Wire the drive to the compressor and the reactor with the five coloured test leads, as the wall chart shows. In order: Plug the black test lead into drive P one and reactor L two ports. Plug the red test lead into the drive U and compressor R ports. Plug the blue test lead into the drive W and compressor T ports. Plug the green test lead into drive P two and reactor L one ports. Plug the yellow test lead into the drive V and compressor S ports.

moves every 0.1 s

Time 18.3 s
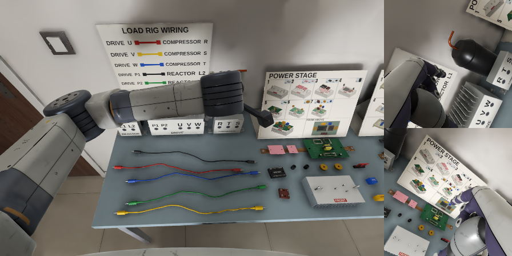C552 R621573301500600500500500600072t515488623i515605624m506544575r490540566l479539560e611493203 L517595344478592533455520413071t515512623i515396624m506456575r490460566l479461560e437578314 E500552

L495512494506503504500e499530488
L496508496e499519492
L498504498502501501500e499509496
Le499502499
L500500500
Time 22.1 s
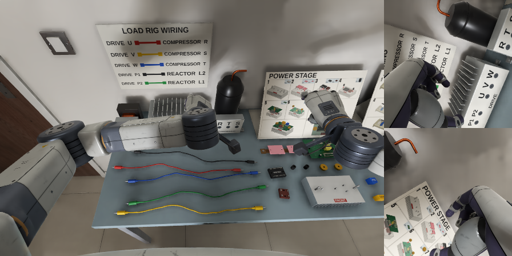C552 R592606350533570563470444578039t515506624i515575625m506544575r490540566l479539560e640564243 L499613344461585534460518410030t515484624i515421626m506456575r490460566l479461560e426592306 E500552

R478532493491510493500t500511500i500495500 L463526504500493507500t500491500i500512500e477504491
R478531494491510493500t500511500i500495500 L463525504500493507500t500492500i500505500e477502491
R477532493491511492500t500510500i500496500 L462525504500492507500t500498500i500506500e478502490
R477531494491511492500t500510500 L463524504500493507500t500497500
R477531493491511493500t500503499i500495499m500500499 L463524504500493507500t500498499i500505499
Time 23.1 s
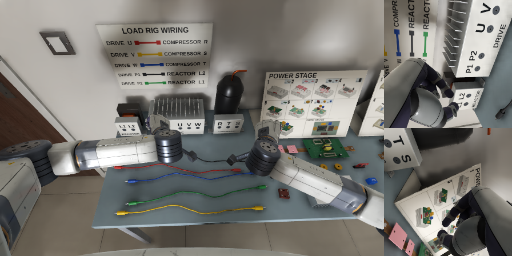C552 R571637342566572523493475597000t516535622i517555623m506543573r490541565l478539558e614606265 L461638347435573522479510403002t515466623i516443624m506456573r490460565l479461558e406596295 E500552

R480534495491510493500i498511503 L466528504500493507500
R483534496492511493500 L467530504500493506500
R485536496492511493500 L470533503500493506500
R487536497492509494500 L473535502500494506500
R491535497495506496500e477511505 L480535502500496504500
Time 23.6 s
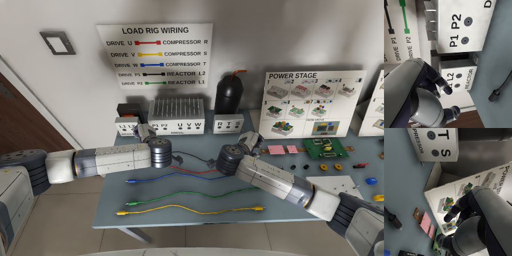C552 R563654339576565501508490599012t515528624i515565626m506544575r490540566l478539560e595617271 L445653349425565513490509401011t515472625i515435625m506456575r490460566l478461559e403599291 E500552

R495530498 L486532501
R498523499500500500500 L493525500
R499515499 L497517500e502503499
R500508500 L500509500
hold
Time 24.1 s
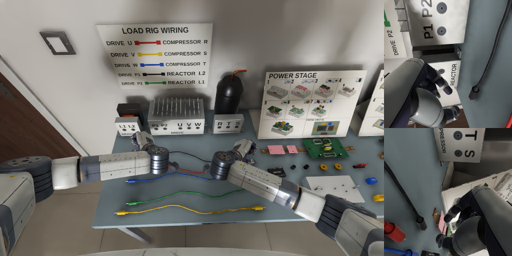C552 R562664338577564498510491599012t515528624i515565626m506544575r490540566l478539560e591620271 L441663349424564512491508401011t515472625i515435625m506456575r490460566l478461559e404602289 E500552

hold
hold
R499507499 L500507500
R499514499 L500515501500501500500
R499521499 L501522501
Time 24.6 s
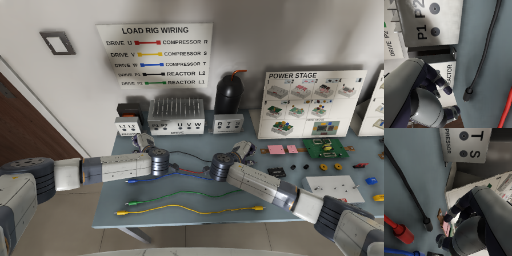C552 R562667338577564498510491599012t515528624i515565626m506544575r490540566l478539560e591620270 L441667349424564513491508401011t515472625i515435625m506456575r490460566l478461559e405603289 E500552

R499522500500499500500t500505500i500494500 L501522502t500493500i500504500
R500519500 L501518501
R500512500t500505500i500494500 L500512501i500504500
R500505500t500504500i501494500 L500506500t500494500i500505500
Rt501504500i501494500 Lt501495500
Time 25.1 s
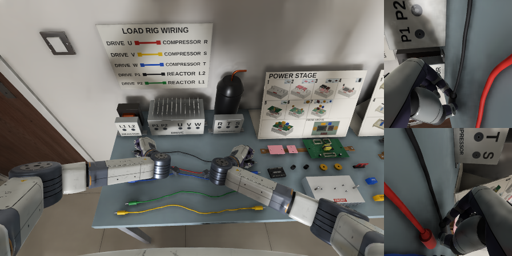C552 R562674338577564499509491599004t513533624i516559626m506544575r490540566l478539560e588622269 L441674350424564513490509401002t513465625i515439626m506456575r490460566l478461559e408606288 E500552

Rt502504500i501497500 Lt502494500i500501500
Rt502503499i501495498m500500499 Lt502496498i501505498m500500499
Rt502507497i501491496m500500497r500500498l501500498 Lt503492497i502509497m500500497r500500498l501500498
Rt503511496i502487495r500500497 Lt503489496i502513496r500500497
Rm500500497l501500497 Li502512496m500500497l501499497
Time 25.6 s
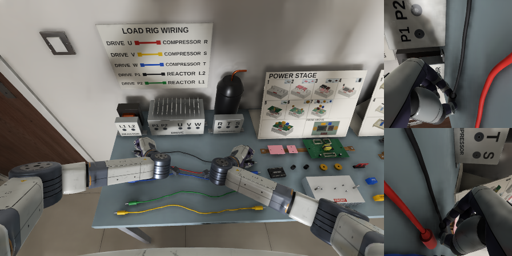C552 R562674338577564499509491599002t513534624i516556625m506544572r491540564l479539558e588622269 L441674350424564513490509401000t513463624i516441625m506456572r490460564l479461558e408606288 E500552

R500501500m500500497r500500497 Lm500500497r500500497
Rm500500497r500500497l501500498 Lm500500497r500500497l501500498
R498497500i501490496m500500497l500500498 L500499500500501500500m500500497r500500497l500500498
R495490501m500500497r499500497l500500498 L500494500500502500500
R482480502500495500500t503510497i501491497m500500497l500500498 L499490500500508500500m500500497r500500497l500500498
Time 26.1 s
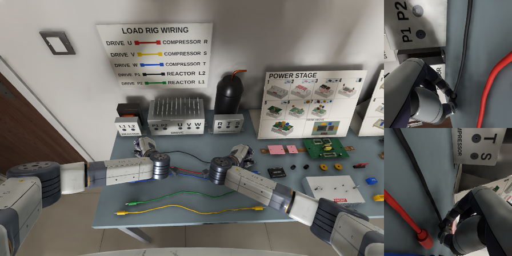C552 R560672338577564499509491599002t514534624i516556625m506544568r490540560l479539555e588622269 L441673350424564514488509401000t514464624i516441625m506456568r490460561l479460554e407606287 E500552

R462471504500487500500t502506499i501495499m500500497r500500497l500501498e495496512 L497486499500516500500t503492498i501507498m500500497l500499498e474483498
R444471504500477500500t502505499i501496499r500501498e493495515 L496486498500523500500t502495499i500504499m500500497r500499498e466477494
R437475505500470500500r500502499l500501499e493494515 L495486498500526500500e463474491
R435482505500466500500e494495513 L495487499500527499500t501493498i501506498r500498500e463474488
R435487506500465500500t501506498i500495498m500500501r500501501l500500501e494494514 L494488500500527499500t501494498i501506498e464472487
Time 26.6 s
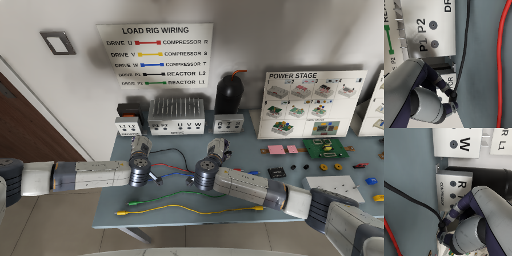C552 R533660342570564532465491593003t514533624i516557626m506544565r490542558l478541553e586620275 L440666350436564543451509413001t515464625i516441625m506456565r490459558l479459553e393596284 E500552

R435490507500464500500t501507498i501493498e494493516 L493488502500527500500t501493498i501507498
R434492508500464501500t501508498i501492498m500500499r500500499l500501500e494490517 L492488503500527500500t501492497i501508497r499499499
R434494509499464501500t501509497i501491497m500501498r500501498l500501498e493489519 L491489504500527500500t501490497i501509497m500499499r499499498l500499499
R435495511499464501500t501510497i501490496e491487522 L491491506500527500500t501489497i502510497m500499498
R436498512500464500500t502512497i502489496m500501498r500501498e490485524 L490493508500527500500t501488496i502511496r500499498l500499499
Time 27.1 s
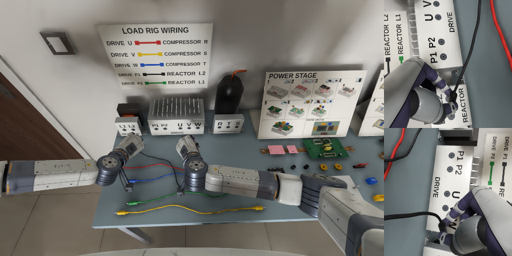C552 R500656347540564566419492558002t514533624i516556625m506545564r490543557l478542552e581615284 L437661353461564567418509444001t514463624i516441625m506455564r490457557l478458552e378582277 E500552

R436500514500463501500e487482527 L490495510500527499500
R444501514500467501500l500500499e486481525 L492497509499523499500t501489496
R459502512499476501500 L494500508499518500500
R470502510499482501500 L497501506500513500500t502491497i501509497
R475503510499485501500 L499501505500512499500t501494498i500506498e498517483
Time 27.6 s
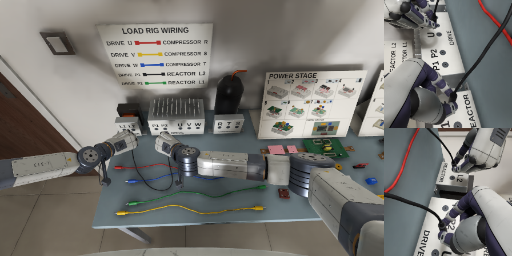C552 R476657353508564576402492517002t514534624i517557626m506545563r490543556l478542551e575608295 L435660357485564575404509473001t514464624i516441625m506455563r490457556l478458551e373578271 E500552

R476502510500485501500 L500500505500511499500t501495499i500504499m500501501r500501501l501501501e499526475
R477504510500487500500t502509497i501491497 L496503505499510501500m500501502r500501502e503535471
R478505511500490500500t502505498i500494498 L495504505499509501500t502493498i501506499l501501502e508540470
R480507512500493500500t502504499i500495499m500499502r500499501l501500501 L495502504500509500500t502492498i501508498l500500501e511537473
R480507512500494501500r500499502l501499502 L497500504501510499500t502494498i501507498
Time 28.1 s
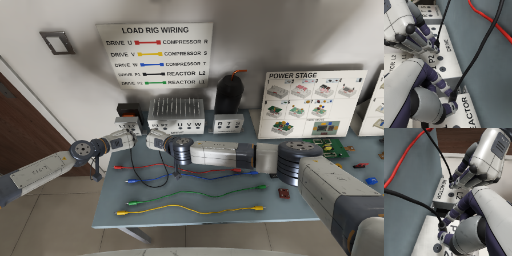C552 R464659359494564577400492499003t514533624i516557626m506545564r490542556l478541551e567603300 L434661359498565576401508490000t514464624i516441626m507456565r490458558l479459553e375594258 E500552

R483507512500496500500m500499503r500499503 L498500506502508499500t501495498i501506498
R488509513500498500500i501495498l500499502 L499503508501505499500i501505498m500500501
R493508511 L500504507r500500501
Ll501501501
hold
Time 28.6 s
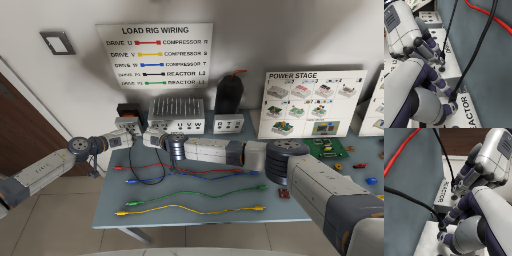C552 R460663363492564576400491497003t514533624i516556626m506544566r490542559l478540554e560603301 L434663362503564577401509496001t514464624i516441625m507456566r490458559l479459553e379600257 E500552

L500499500
hold
hold
R499501502498500500500 L499501504499501500500
R499501505497501500500 L498501506498502500500
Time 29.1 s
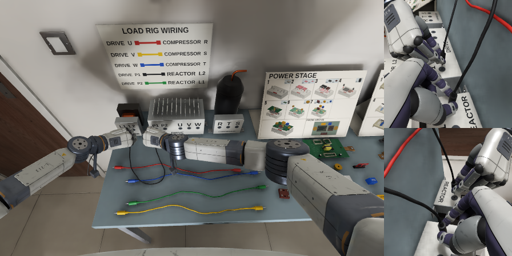C552 R460663363492565576400491497003t514533624i516556626m506544566r490542559l478540554e560603302 L433663363503565576400509497001t514464624i516441625m507456566r490458559l479460554e379600257 E500552

R499500507 L499501508498502500500
R499500507 L499501507
R500499506t500506498m500500501 L500500507
R500500506 L500500505
L500500504
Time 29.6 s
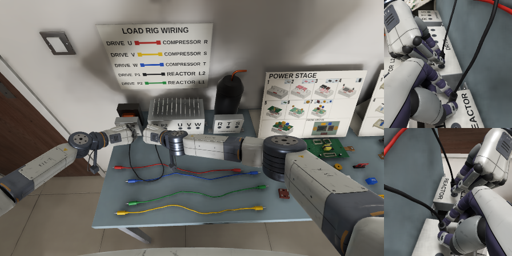C552 R459663366493566575400491498002t514533624i516557626m506544567r490542559l478540554e558601303 L433663365504566575400509498001t514464624i516441625m507456566r490458559l479460554e381601260 E500552

hold
hold
hold
R500500501
Lt500493498i501507498r500500499
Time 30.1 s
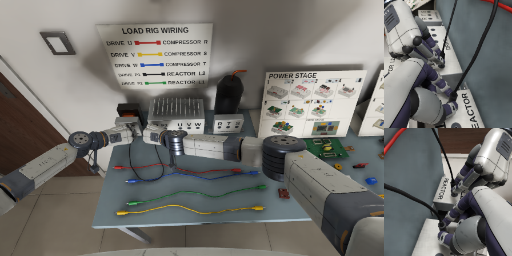C552 R459663367492566575400491498002t514533624i516557626m506544567r490542559l478540554e557601303 L433663366504566575400509498001t514464624i516441625m507456566r490458559l479460554e381601261 E500552

R500500502 L500500501t500492498i501508498m500500499l500499499
Lt500491497i501509497m500499498r500499498
Lt500490497i501510497r500499498l500499498
Rt501506498i501494498m500500499 Lt501488497i502511497m500499498r500499498
Rt501508498i501493498r499500499
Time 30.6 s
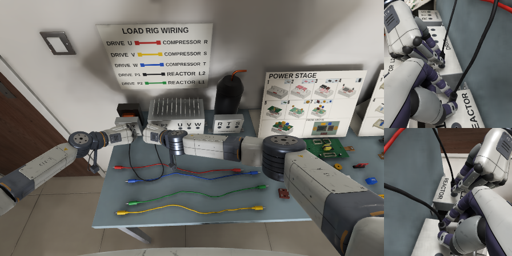C552 R459663367493566575400491498002t514533624i516557626m506544567r490542559l478540554e557601303 L433663366504566575400509498000t514463624i516441625m507455564r490457557l478459552e381601261 E500552

Rt501509498i501492498m500500497r499501498l501501499 Li502511496
Ri501492497l501501498 Lr500500499l500499499
Rt501513496i502488495 Lt501485494i502516494
R501501502t501519493i503481492 L501500502t502479492i503520492
R501501503t502519493m500501499r500500499l500500499
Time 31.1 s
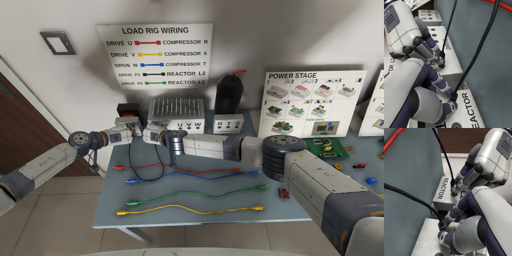C552 R459663367492566575400491498001t514534624i516556625m507544564r490543557l479541552e557601303 L433663366504566575400509498000t514463624i516442625m507455563r490457556l478458551e381601261 E500552

R501501505t502520493 L501500504t502479492i503521491
R501501506i504480491m500501499 L500500506
R501501508t502520492m500500499r500501499l500501500 L500501508
R501501508 L499501508
R500502507
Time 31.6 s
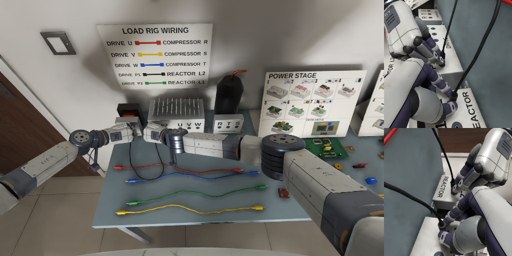C552 R459663369492566575400491497001t514535624i516556625m507545563r490543556l478542551e557600304 L433663368505566575400509498000t514463624i516442625m507455563r490457556l478458551e382601263 E500552

hold
R501501505
L500501505
Rt502522492i504479491 Lt502477491i503522491
R502501506t503526489i505475488 Lt503473488i505526488
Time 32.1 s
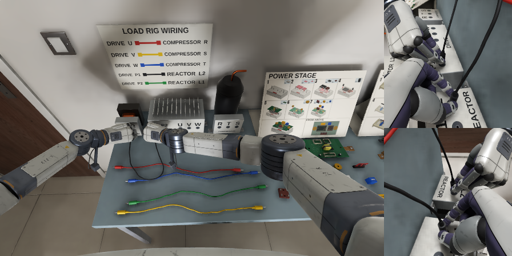C552 R459663369492566575400491497001t514535624i516556625m507545563r490543556l478542551e556600304 L433663368504566575400509498000t515462624i522442626m507455563r490457556l478458551e382601263 E500552

R502502507t503527489 L500501506
R502502509 L500502507i499527486
R503502512 L500501511t505474489
R504503514 L498500513
R505503516 L497501515
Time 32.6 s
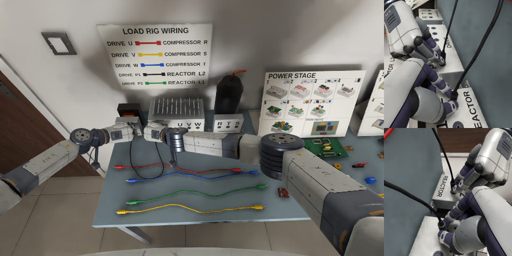C552 R459663371492566575400491497000t515535624i516555625m507545563r490543556l478542551e556600306 L433663370505566575400509498000t516463624i516443625m507455563r490457556l478458551e382602265 E500552

Lt502473488i505526488
R504504514 L498502512
Lt502472487i505525488
hold
hold
R502502506t501516494i503484493 L499501505t501483494i503516494
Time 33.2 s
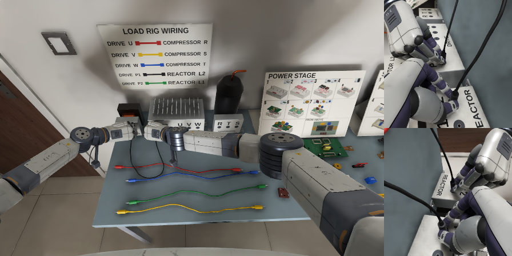C552 R460663371492566575400491497000t515535624i516556625m507545563r490543556l478542551e555600306 L433662371505566575400509499000t516463624i516443625m507455563r490457556l478458551e383602266 E500552

R500501501t500503499i500497499 L500500500t500497499i501503499
R500501500t500498500i500502500 L500500500t500502500i500498500
R501499500t500496500i499504500 L500499500t500503500i499496500
R504492497t500493500i499508500m500500502r500499501l500499501 L499492497t500508500i499492500m500500502r500501501l500501501
R507486494t501493501i499508500m500501504r500500503l500500503 L499486493t499508499i499492500m500499504r500500503
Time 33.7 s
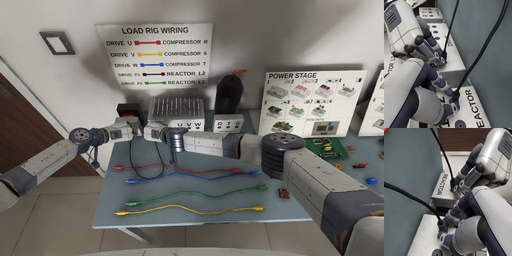C552 R460662369493566575400491498007t514531624i516560625m507545563r490543556l478542551e557599304 L433661369504566575400509498005t517467625i516438625m507455563r490457556l478458551e381600263 E500552

R509487492500501500500t500497501m500500505r500499504l500499504 L499487493500498501500t499506500i499496500m500501505r500501504l500501504
R510492493500503500500i500502500m500498508r500497505l501498506 L500492494499497500500t499502500m500502508r500503505l501503505
R509495494500503500500t500501500m500498506r500498506 L500495496500495500500r500502506l501502506
R509496495500504500500m500500503r500500504l501499502e510499500 L499497496500495500500
R508496495500504500500m500500502r500501503l500500502e509499500 L500497496500495500500m499500502r500499503l500499503
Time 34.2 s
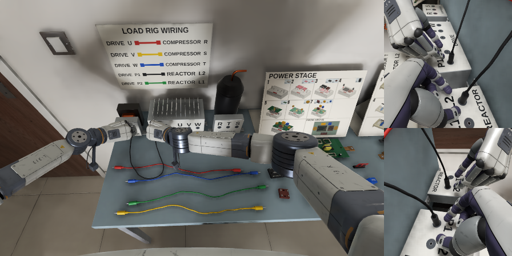C552 R465657366495566575400491502012t515528624i515566625m507544572r490541564l478540558e564598304 L433657366500566575401509492012t516473625i515434625m507457572r490460564l479461558e377595261 E500552

R509496495500504500500m499500502r500500502e509501498 L500496496500495500500m499500502r500500502l500500502
R509496495500503500500 L501496496500495501500
R509496495500503500500l501499501 L500497497500495501500
R509496495500504500500m500500501r500499501 L500497496500495500500
R508496495500504500500 L507495496501497498500
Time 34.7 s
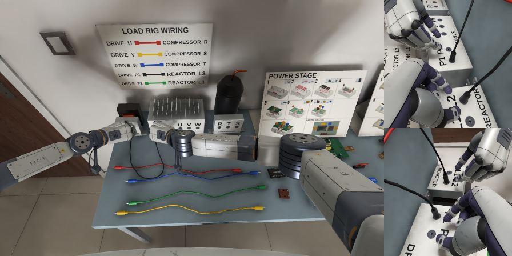C552 R469655364500566575401491508012t515528624i516566625m506543574r490541566l479539560e568599303 L432655364493566575402508484012t516473625i515434625m506457574r490460566l478461559e373586264 E500552

R508496494500504500500 L511494496501498497500e497470522
R509496495500504500500 L503496496500496499500e498462526
R515496492500507500500 L492495494500490501500e497457524
R523495488500513500500 L490497488499485502500
R530496484500518499500 L494497483499483502500
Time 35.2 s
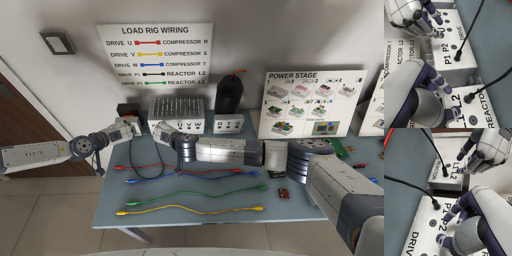C552 R476653360509566575402491519012t515528624i516566625m506543574r490540566l479539560e573602300 L432652361485565574405510472012t516473625i515434625m506457574r490460566l478461559e372570274 E500552

R534495483501521499500 L496496481499481501500
R543496479501526499500e514516481 L497497477500476501500
R552498475500531499500e513518478 L496499474500472501500
R558500474500535499500e512519476 L496502471500469501500
R561503473500537499500e509520475 L495504470500467501500
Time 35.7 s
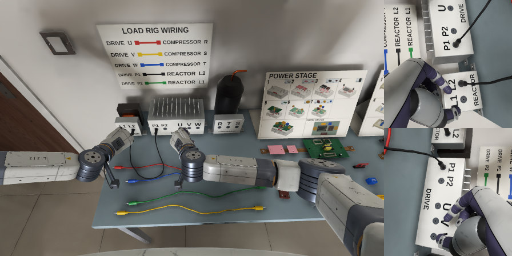C552 R499652349541566563420492560012t515528624i516566625m506543574r490540566l479539560e580610290 L429651349455565562424508436012t516473625i515434625m506457574r490460566l478461559e373569277 E500552

R561505474501537499500e507518476 L495507471500467501500
R561507474501536499500e507516477 L495509474501467500500
R561511475500536499500e507515477 L495514476501467500500
R560514477500535499500e506513478 L496517479501468501500
R554518480500533498500e504511480 L497520484501471501500
